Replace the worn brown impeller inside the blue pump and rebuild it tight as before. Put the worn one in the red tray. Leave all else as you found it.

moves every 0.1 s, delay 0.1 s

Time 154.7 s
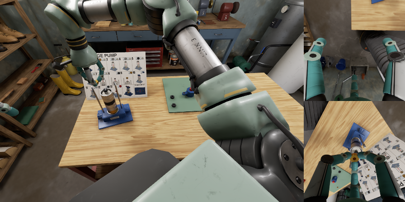C548 R440583351501600500474500597019t500483645i515509646m485510646e510517340 L399560283500600500582500557142t500582647i571459647m429459647e373516219 E465548

R477522455500543501500t500511495i483494492m517491491
R478524457500543501500t500513494i482492490m519490489
R481526461500542501500t500513493i481491489m521490487
R483529465500542500500m521490488
R485532468500542500500
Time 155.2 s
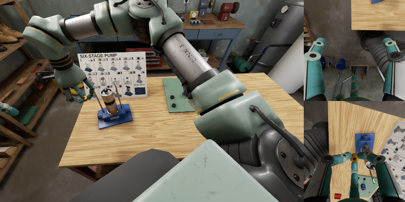C548 R431592335501600500529500596019t500483645i515510646m484510646e501522337 L399560283500600500582500557142t500582647i571459647m429459647e373516219 E465548

R486536471500542501500
R488540474500543501500
R490544477500543501500
R491548480500544500500
R493552483500545500500e484543496
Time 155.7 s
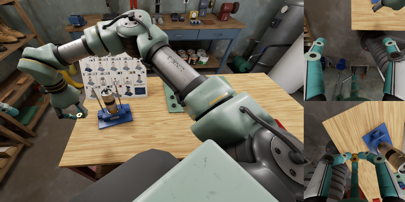C548 R425607324500600500576500565019t500484645i515510646m485510646e493531335 L399560283500600500582500557142t500582647i571459647m429459647e373516219 E465548

R494556485500545500500e486548496
R496560488500545501500
R497563491500544501500
R499565494501540501500
R500564496501535500500
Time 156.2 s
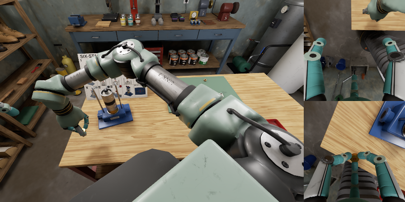C548 R422629318500600499600500510019t500484645i515510646m485510646e488549334 L399560283500600500582500557142t500582647i571459647m429459647e373516219 E465548

R501555497501524500500
R502545498
R502533499t500512494i480492489m520489488
R502522499t500507497i486496494m514493493
R502512500
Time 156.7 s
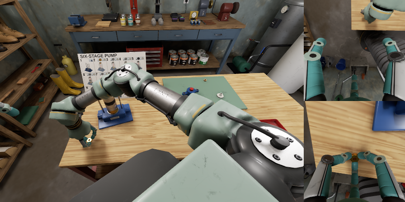C548 R422651317501600500598499478019t500484645i515510646m485510646e486565331 L399560283500600500582500557142t500582647i571459647m429459647e373516219 E465548

R502505500m516492492
Rm516492491
hold
hold
Rt500504498i493497497m508496496
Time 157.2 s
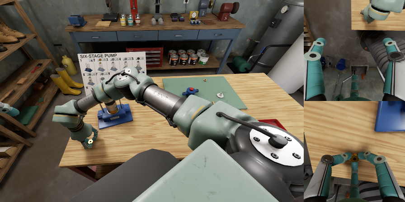C548 R422654317500600500598500478019t500483645i515511646m484510646e485567330 L399560283500600500582500557142t500582647i571459647m429459647e373516219 E465548

Rt500501500i499500500m500500501
Rt500499500i501501500m499501500
Rt500497500i502502500m498501500
Rt500496500i503502500m497502500
Rt500496500i504502500m497502500
Rt500497500
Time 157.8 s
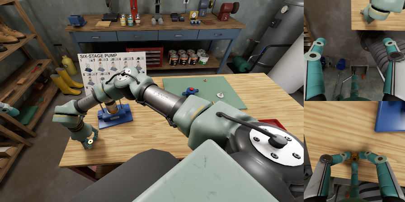C548 R422654317500600500598500478025t500480646i517512646m482511646e485567330 L399560283500600500582500557142t500582647i571459647m429459647e373516219 E465548

Rt500497500i503501500m498501500
Rt500498501i502500500
Rt500498501i502500500
Rm499500500
Rt500499500
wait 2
R501485499t500492500i507504500m493504500
R501470499t500483500i515508500m485508500
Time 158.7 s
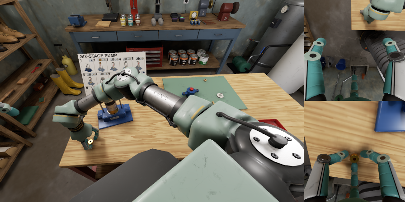C548 R422654317500600500598500478035t500475646i522513646m478513647e485567330 L399560283500600500582500557142t500582647i571459647m429459647e373516219 E465548

R501451500t500476500i521511500m479512500
R502439500t500481500i518510500m482510500
R503432502i511506500
R505430504
R506431507
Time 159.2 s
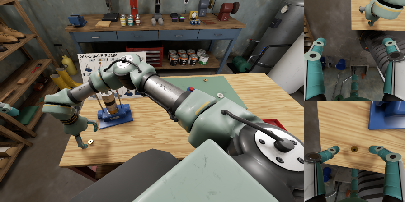C548 R422637318500600500598500478085t500449647i543525647m456525647e487555333 L399560283500600500582500557142t500582647i571459647m429459647e373516219 E465548

R507434509
R509437512
R511441514499499500500
R513445518
R514448521
